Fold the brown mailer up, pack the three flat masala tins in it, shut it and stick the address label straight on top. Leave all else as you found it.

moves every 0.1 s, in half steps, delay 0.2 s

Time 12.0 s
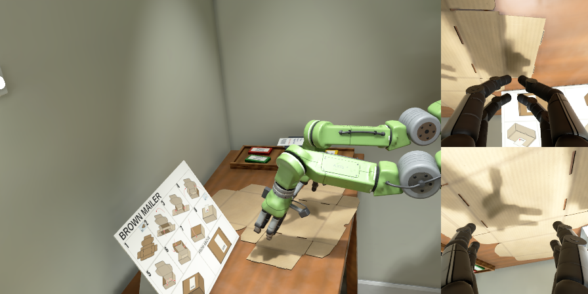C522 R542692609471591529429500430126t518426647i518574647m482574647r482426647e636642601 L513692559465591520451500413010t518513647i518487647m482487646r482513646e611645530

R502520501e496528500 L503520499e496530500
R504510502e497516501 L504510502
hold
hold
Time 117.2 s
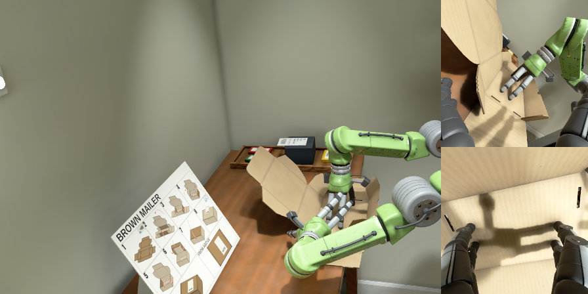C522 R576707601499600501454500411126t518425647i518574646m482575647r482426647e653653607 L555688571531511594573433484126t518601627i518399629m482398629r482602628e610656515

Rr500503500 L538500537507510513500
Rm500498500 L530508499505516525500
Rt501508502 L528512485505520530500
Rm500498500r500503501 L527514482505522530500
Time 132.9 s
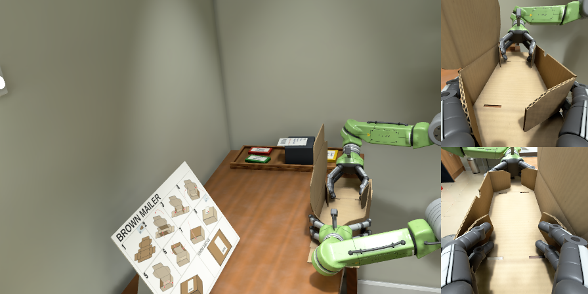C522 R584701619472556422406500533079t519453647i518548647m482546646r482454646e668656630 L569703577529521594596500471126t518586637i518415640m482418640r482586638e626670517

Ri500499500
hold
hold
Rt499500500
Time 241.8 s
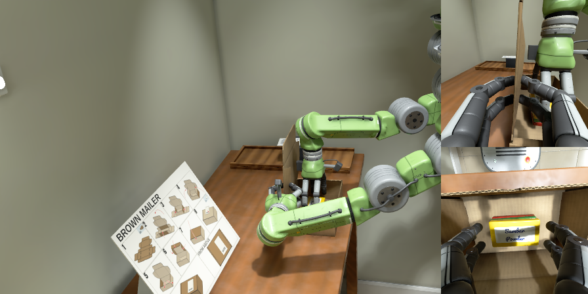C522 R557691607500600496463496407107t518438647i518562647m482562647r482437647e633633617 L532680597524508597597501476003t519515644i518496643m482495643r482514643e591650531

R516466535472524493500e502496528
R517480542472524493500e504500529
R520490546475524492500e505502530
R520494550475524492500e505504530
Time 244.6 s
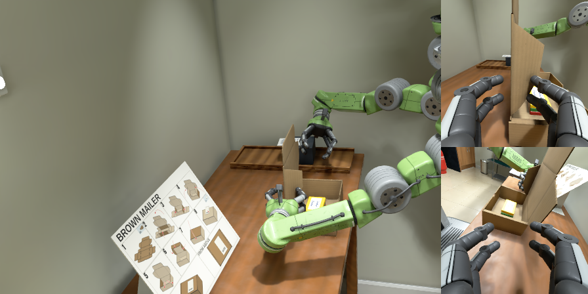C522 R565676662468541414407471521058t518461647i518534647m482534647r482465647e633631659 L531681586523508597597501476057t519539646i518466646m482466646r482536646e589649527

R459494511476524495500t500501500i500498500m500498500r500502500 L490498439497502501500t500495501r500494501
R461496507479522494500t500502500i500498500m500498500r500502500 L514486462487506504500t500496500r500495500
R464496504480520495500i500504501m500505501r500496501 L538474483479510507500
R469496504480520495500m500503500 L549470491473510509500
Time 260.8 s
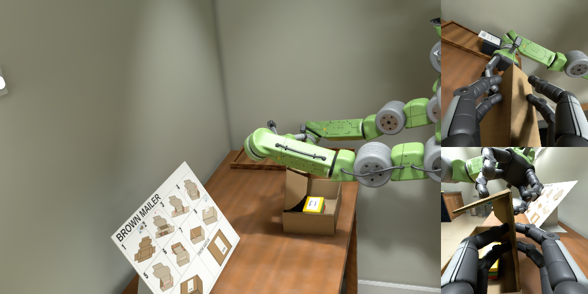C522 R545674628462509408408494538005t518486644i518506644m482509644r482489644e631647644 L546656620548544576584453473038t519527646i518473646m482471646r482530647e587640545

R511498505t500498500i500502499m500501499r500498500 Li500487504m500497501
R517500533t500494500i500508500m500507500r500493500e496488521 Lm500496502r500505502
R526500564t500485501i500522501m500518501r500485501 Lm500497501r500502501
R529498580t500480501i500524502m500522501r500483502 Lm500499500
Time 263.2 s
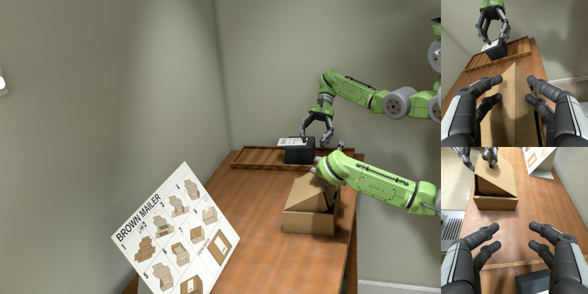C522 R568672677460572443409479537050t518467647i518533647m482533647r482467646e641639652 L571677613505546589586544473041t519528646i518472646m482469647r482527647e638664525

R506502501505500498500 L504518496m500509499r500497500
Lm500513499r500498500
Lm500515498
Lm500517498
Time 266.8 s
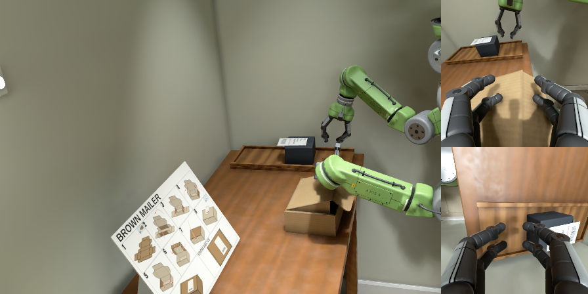C522 R588680693470595508408469525028t518478647i518522646m482522646r482478647e653655636 L574677611519547587594516471067t519541646i518459646m482465647r482542646e632663528

R453492452490500497500 L513502493498502504500t500491499i500513499m500517497r500487499
R433492433487500496500 L516504490496504503500t500481497i500528495m500530492r500472495
R428490430485502495500 L514502489496506503500t500474494i500537489m500536486r500463489
R428490430485502495500 L513500491496506503500t500505501i500492501m500485502r500507501
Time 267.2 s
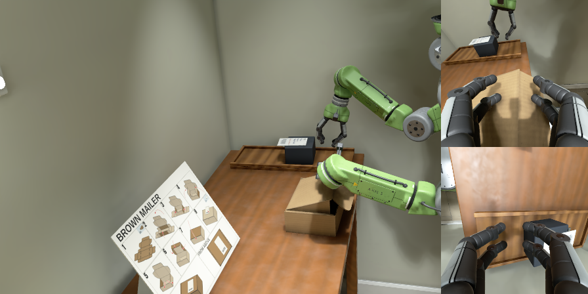C522 R579679684472596503407473526028t518478647i518522646m482522646r482478647e649651636 L576678610519548585594517469045t519532645i518471645m482477645r482530645e634661528

R430492429487500496500 L513498493495504502500m500469506r500521504
R430498429487500496500 L507494495495502497500m500459507
R429504431484502496500e450486502 L500486500495500493500m500473501r500510501
R429510433484502496500e447490503 L495482502494500490500m500484499r500502500
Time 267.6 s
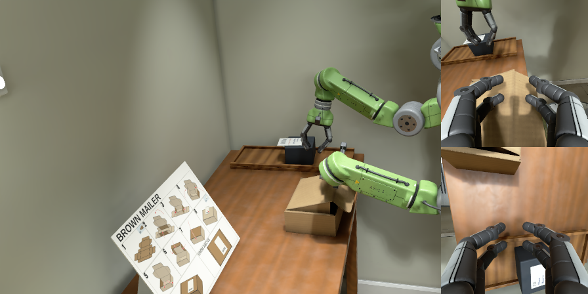C522 R563678669477597493407480530028t518478647i518522646m482522646r482478647e639645637 L578677609522551583593516466053t519536646i518467646m482462647r482536646e634660527

R429514433484500496500e448492501 L495484502493500487500m500493499r500499500
R430516434486500497500e446490500 L495482502493500487500m500504500
R430520434487500496500 L495482502494500490500m500513501
R430520434487502496500 L495482502494500490500m500514500
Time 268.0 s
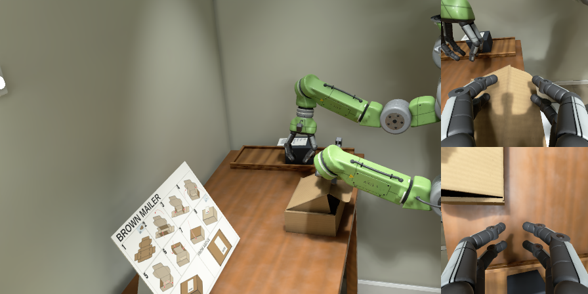C522 R547681654481596482406488532028t518478647i518522646m482522646r482478647e628642637 L577673609526553580594506466058t519537646i518463646m482448646r482538646e629658529

R432520435484502496500 L494482504494500490500m500513500
R440528441486500497500 L494484504494500490500m500510500
R453540447489500499500 L492484503494500490500m500507500
R471548459491502500500 L492484503494500490500m500506500
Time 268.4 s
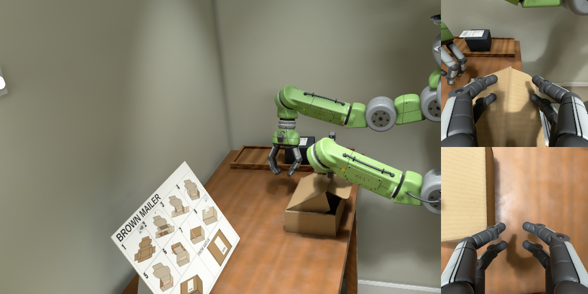C522 R532687639486595471406496534028t518478647i518522646m482522646r482478647e615638636 L575670610530555578594497466058t519537646i518463646m482462646r482537647e624655531

R488554471493502501500 L494482504496500491500m500504500
R497558479496500500500 L494484504496500491500m500502500
R500556482496500500500 L494484504494500490500
R502542487 L496488503495500493500m500500499
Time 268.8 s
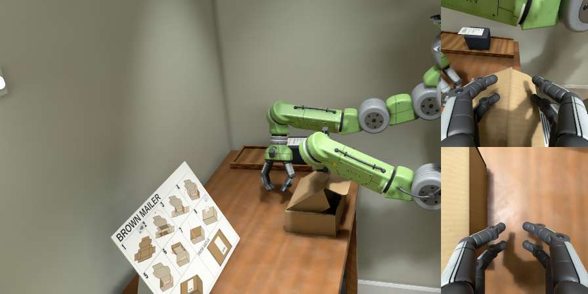C522 R528698631487593467406500535028t518478647i518522646m482522646r482478647e611640634 L573666611534556575593489466058t519537646i518463646m482466647r482537647e620653534

R503518495 L497494501m500499500
Lm500498500
Lm500497500
Lm500497500
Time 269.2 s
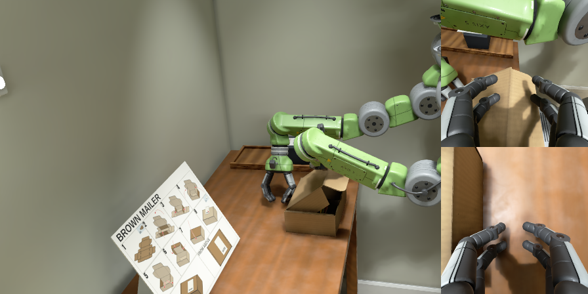C522 R528704630487593465406500535028t518478647i518522646m482522646r482478647e611642634 L572665611536557574593485466058t519537646i518463646m482466646r482537647e617651535

hold
Lm500498500
R502498501 L502500501m500499500
hold
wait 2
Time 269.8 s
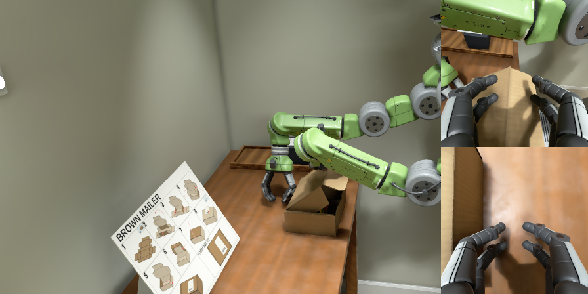C522 R528704630487593465406500535028t518478647i518522646m482522646r482478647e611642634 L572665611536557574593485466058t519537646i518463646m482462646r482537647e617651535

R504498500 L507498499504500511500t500495500i500505500m500505500r500495500
L510496498507500521500
R505498498 L511498496510500525500t500495500i500505500r500495500
L510500498509500527500i500504500m500504500r500496500
R505498498 L508502497509500527500t500488497i500517496m500517496r500483496e526522488
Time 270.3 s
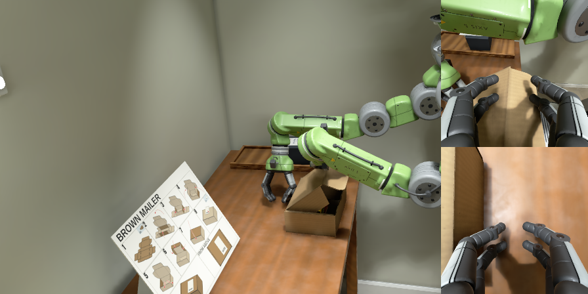C522 R528704630487593465406500535028t518478647i518522646m482522646r482478647e612642634 L573665611530557576594496466050t519533646i518467646m482466646r482533647e622654533

L508502497507500526500t500479494i500529490m500530491r500470490
R503500499 L508504497507500526500t500478493i500530489m500531489r500468488
R503496499 L507502499510500525500t500509503i500488504m500489504r500511504
L505506498509500522500m500475508r500523508
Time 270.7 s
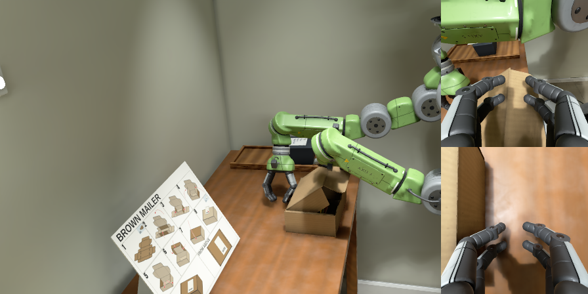C522 R529704630487593465406500535028t518478647i518522646m482522646r482478647e612643634 L574665611518558580593517466013t519516642i518488641m482486642r482513641e629658530

L503508499507500521500r500522507
L497506501506500519500m500490501r500513502
L495508502504500513500m500499499r500508501
L491510504501500503500m500502499
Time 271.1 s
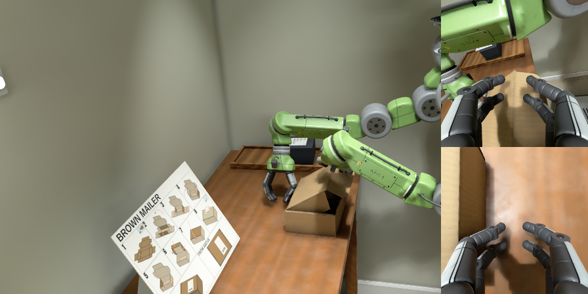C522 R529704630487593465406500535028t518478647i518522646m482522646r482478647e613643633 L574666611510555583589533468039t519528647i518474647m482470647r482526646e633660528

L488512505498500495500r500501500
L486512506496500489500r500498500
Rt501500499 L484512505496500487500r500496499
R503500499 L484510505495500484500r500493499
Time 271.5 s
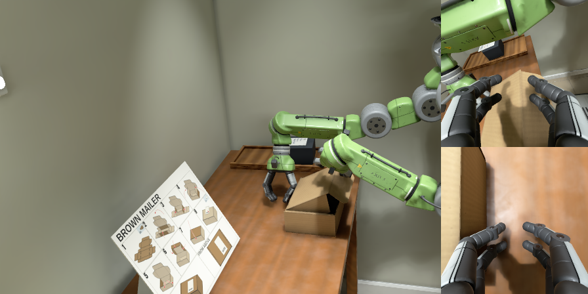C522 R529704630487593465406500535028t518478647i518522646m482522646r482478647e613643633 L572669612509555583588535468043t519530647i518471647m482469647r482537647e631660529

L484510505495498484500r500491499
L489506504496498491500r500488499
Lr500486498
Lr500484498
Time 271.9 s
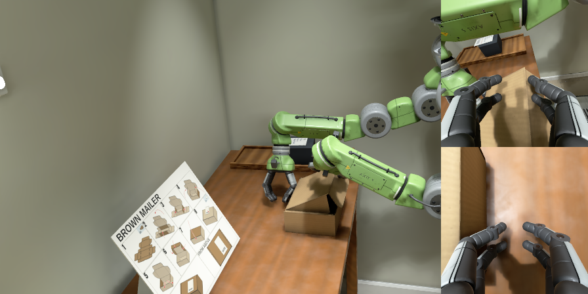C522 R529704630487593465406500535026t519480646i518522646m482522646r482478647e612643634 L569671613515557581592523467043t519530647i518471647m482470647r482540647e626659531

Rt500497501 Lr500482498
Lr500481498
Rt499497501 Lr500480497
Rt499497500 Lr500480497
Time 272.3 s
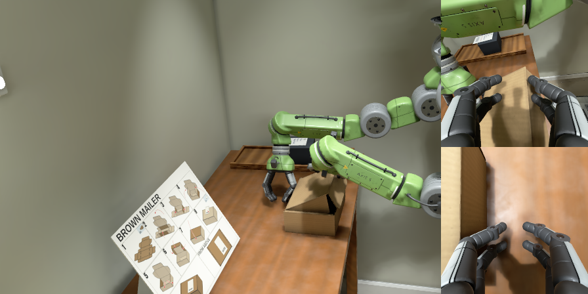C522 R529704630487593465406500535026t519480646i518522646m482522646r482478647e612643634 L569671613515557581592522467043t519530647i518471647m482470647r482538647e626659531

Lr500480496
Rt500496500 Lr500480496
hold
Rt500495501 Lr500481496
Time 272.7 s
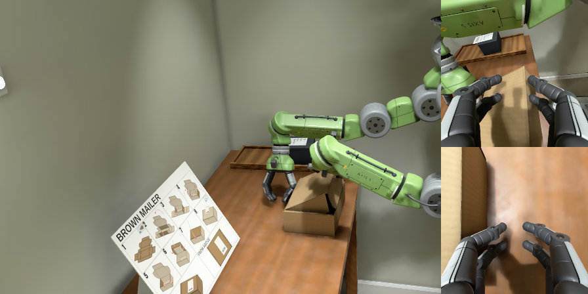C522 R529704630487593465406500535026t518480646i518522646m482522646r482478647e612643634 L569671613515557581592522467043t519530647i518471647m482470647r482533647e626659531

hold
Rt500495500
Rt500495500 Lr500482497
hold
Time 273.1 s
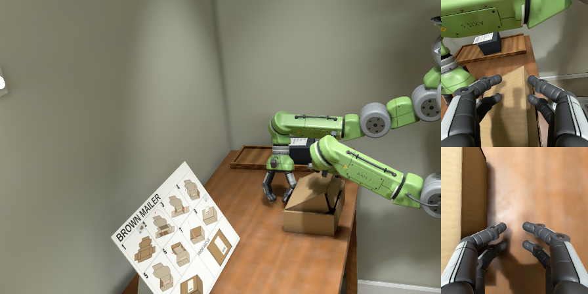C522 R529704630487593465406500535027t518479647i518522646m482522646r482478647e612643634 L569671613515557581592522467043t519530647i518471647m482470647r482531646e626659531

hold
Rt501494500
hold
L497502501
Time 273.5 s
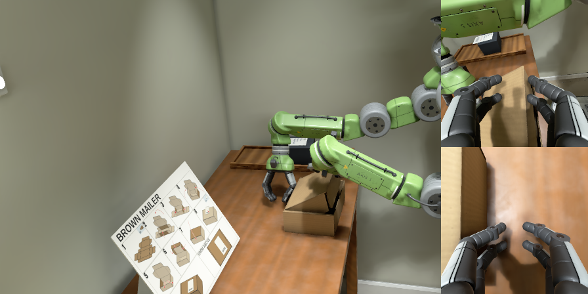C522 R529704630487593465406500535027t518479646i518522646m482522646r482478647e612643634 L569671613515557581592522467043t519530647i518471647m482470647r482530646e626659531

L497510501498502495500
L497518501496502487500
L498522499496500487500
Rt499495501 L501522498
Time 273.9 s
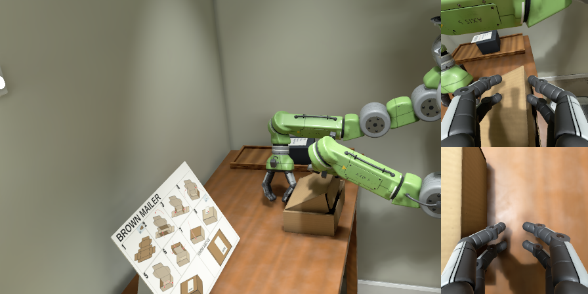C522 R529703630487593465406500535028t519478646i518522646m482522646r482478647e612643634 L569673613518557580592518466043t519530647i518471647m482470647r482530647e625659531

L505522498504500506500
L508520497509500518500
L509518496512500524500
Rt500497500 L509518496512502524500
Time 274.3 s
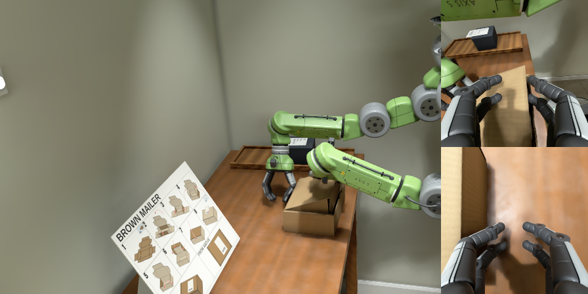C522 R529703630487593465406500535029t518476647i518522646m482522646r482478647e612643634 L571678612518557580592518466043t519530647i518471647m482470647r482530647e627660530

L509520496511502523500r500483496
Rt500497500 L508518497509500522500
Rt500498500 L505512498506500514500
Lr500484496
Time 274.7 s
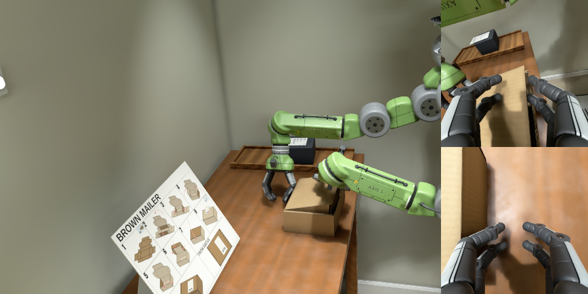C522 R529703630487593465406500535029t518477647i518522646m482522646r482478647e612643634 L573681611511553584589533467043t519530647i518471647m482470647r482529647e633662528

L497500501503500504500r500485496
L497498501r500486496
hold
Rt501497500
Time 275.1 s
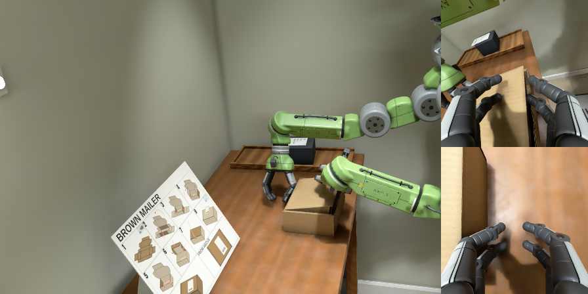C522 R529703630487593465406500535028t518478647i518522646m482522646r482478647e612643634 L573682611509552585587537468043t519530647i518471647m482470647r482528646e636663526

R504498500 Lt500502500i500498500m500499500r500489497
R504470513504498502500 L500498500502500496500t500507500i500492500m500493500r500496498
R503434530505498503500t500497500 L504498497501502489500t500509500i500491500m500492500r500500499
R514420543509500504500t500501500 L508498497500502487500m500493500r500504500
R532422552513500506500t499503500 L511498496501502485500r500510502
